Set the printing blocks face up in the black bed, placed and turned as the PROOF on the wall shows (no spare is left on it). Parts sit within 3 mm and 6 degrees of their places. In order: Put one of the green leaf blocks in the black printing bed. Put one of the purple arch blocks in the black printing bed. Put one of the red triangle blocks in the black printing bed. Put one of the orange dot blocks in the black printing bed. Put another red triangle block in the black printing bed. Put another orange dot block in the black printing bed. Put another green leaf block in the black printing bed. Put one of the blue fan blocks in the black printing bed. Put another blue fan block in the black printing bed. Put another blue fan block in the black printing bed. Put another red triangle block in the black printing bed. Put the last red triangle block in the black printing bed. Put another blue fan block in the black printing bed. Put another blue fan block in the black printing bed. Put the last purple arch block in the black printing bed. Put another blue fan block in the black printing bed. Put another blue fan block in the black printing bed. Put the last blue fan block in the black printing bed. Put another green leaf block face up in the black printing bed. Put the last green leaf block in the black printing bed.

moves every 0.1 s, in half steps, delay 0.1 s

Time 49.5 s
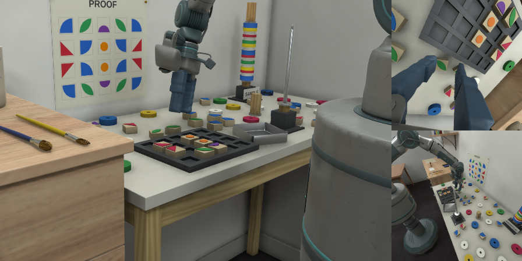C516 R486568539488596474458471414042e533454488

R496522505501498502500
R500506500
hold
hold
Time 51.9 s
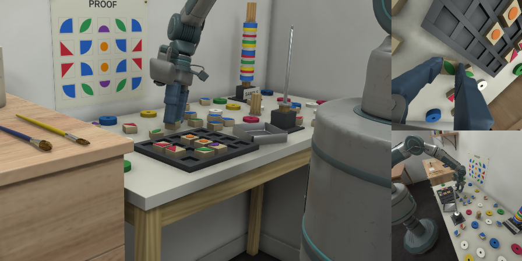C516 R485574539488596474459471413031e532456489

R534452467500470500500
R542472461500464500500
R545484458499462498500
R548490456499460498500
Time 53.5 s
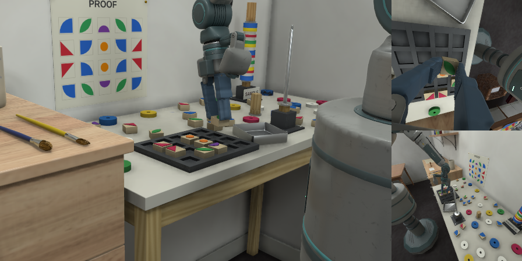C516 R521565507516596477556472422031e539426473

R528528476499476498500
R515528486500486500500
hold
hold
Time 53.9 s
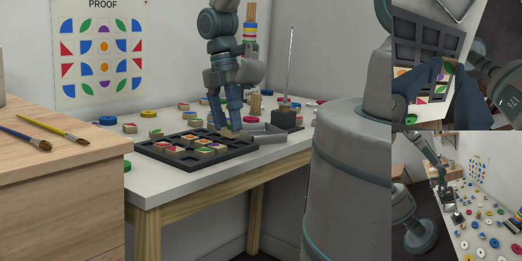C516 R526570503520596479567471432031e539428474

R501496497
hold
R501506497500502500500
R501520497502504499500
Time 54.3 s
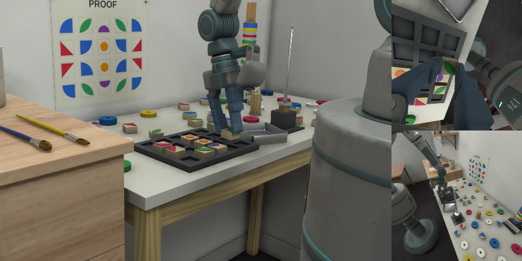C516 R526571503520596480567471432031e538428474

R501528497
R498526497
R498520497500500500500
R501516497
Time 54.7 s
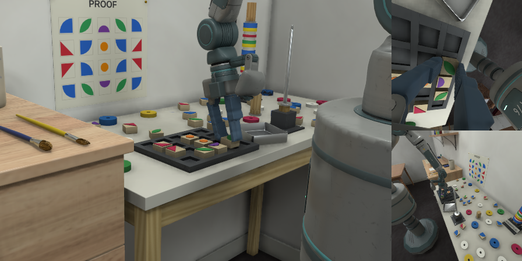C516 R526576503520596480566471431031e537431476

R502508499
hold
hold
R499498498500500500510
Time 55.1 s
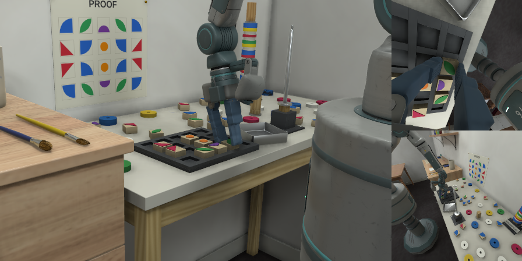C516 R526578503520596479566471431031e536433477

R499498498500500500506
hold
hold
hold
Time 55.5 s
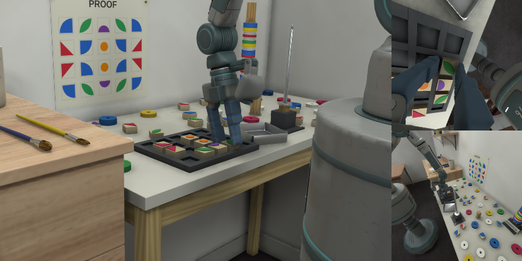C516 R526578503521596479566471431037e536433477

hold
R499494498
R499476498
R502452499501502502505
R509424499501504502500
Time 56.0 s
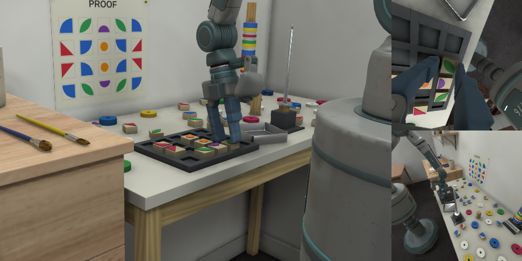C516 R526575503520596479566471431037e537432477

R521408504500510500500
R544418515500522500500
R571442524499532498500
R593472533499538498500
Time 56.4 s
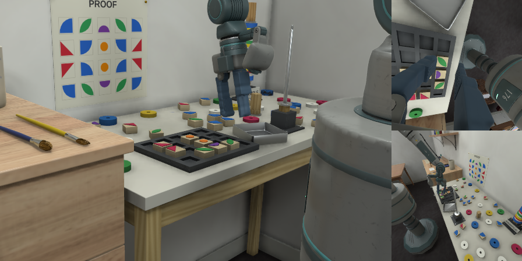C516 R534558506517596477556472422042e548420471

R600492537500540500500
R603502542500540500500
R601506546500540500500
R598508553499540498500
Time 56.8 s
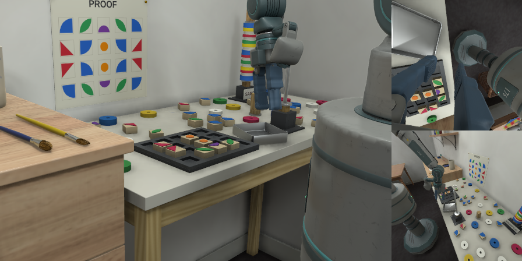C516 R552558514510596473535471411042e559420476

R595510559501540497500
R592510566501540497500
R587510569502540499500
R584510575502538499500
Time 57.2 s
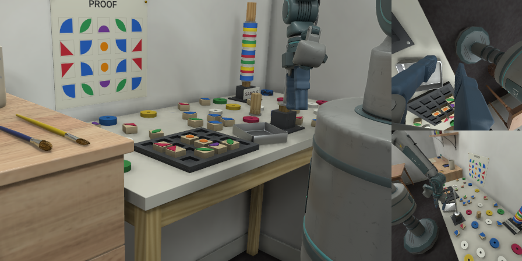C516 R572560527502596471508471405042e573425484

R580510580502538499500
R571512586502538499500
R564512590502538499500
R552512597502538499500
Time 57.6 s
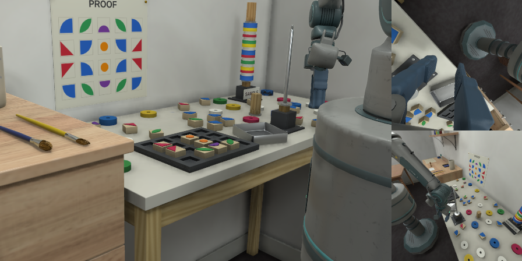C516 R587563544494596471481471406042e585435492

R542512603502538499500
R530518606502536499500
R519526601502534499500
R509534572502526499500
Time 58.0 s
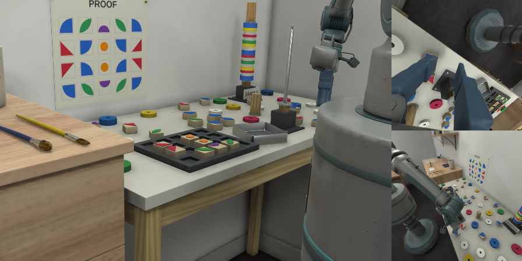C516 R596567568486595474455470416042e593459502

R504536542503518501500
R500522516
hold
hold
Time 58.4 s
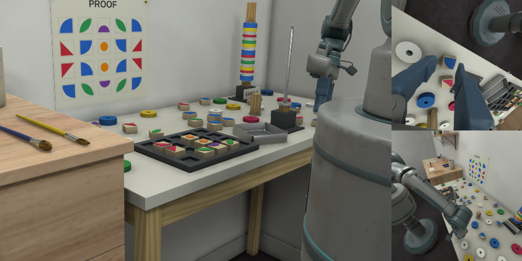C516 R597572574484596475448471420042e595469505

hold
R499512494
R496524490
R494530490
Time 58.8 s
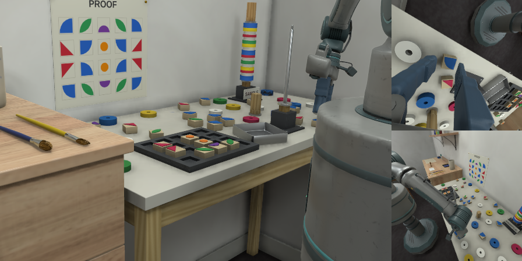C516 R597574573484596476448471419042e594469505

R495524491
R498516492
R499508494
hold
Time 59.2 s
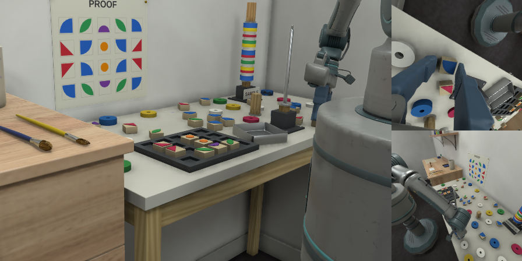C516 R596579572484596476448471419042e594471505

hold
R501496497500498500460
R501496497500498500460
R501498497500500500460
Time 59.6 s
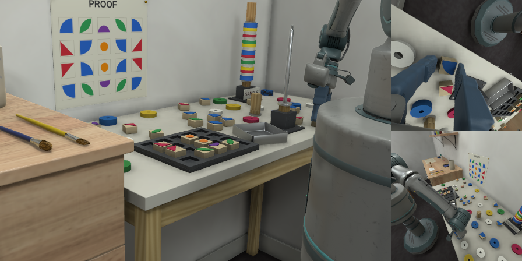C516 R596579572484596475449471419042e594472506

hold
R501496497502500499468
hold
R500494496500500500500
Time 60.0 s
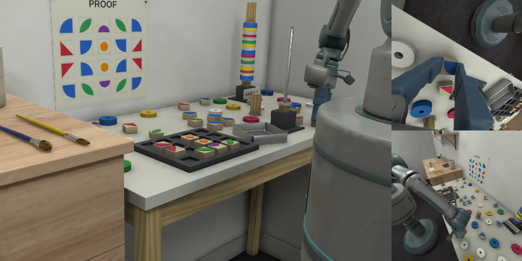C516 R596579572485596476449472419031e594471505

R500478496
R499456494
R495432484500496500500
R489422467500490500500
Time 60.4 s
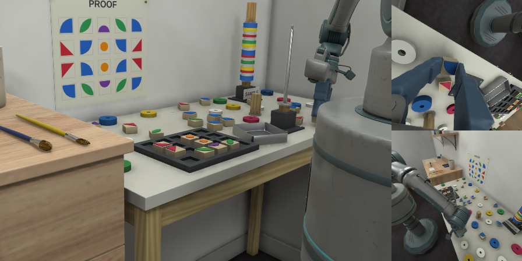C516 R595572571485596476449471419031e594465504

R481428439500478500500
R474440415500468500500
R467452400500460500500
R465460397497460499500
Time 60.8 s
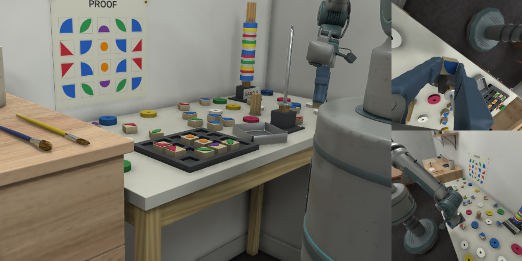C516 R591561559489596474463472411031e591448498

R457470400497460499500
R447474406497460499500
R433482414498460501500
R421490424498460501500
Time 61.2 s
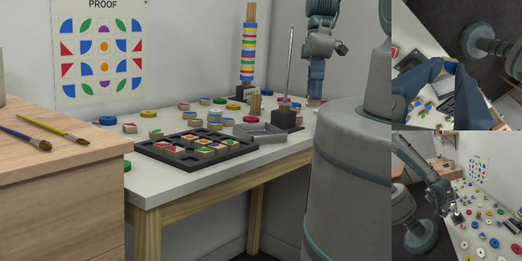C516 R580555537498596472493472404031e580428486

R409500436498460501500
R403506445500460500500
R400512451500460500500
R398514457500462500500
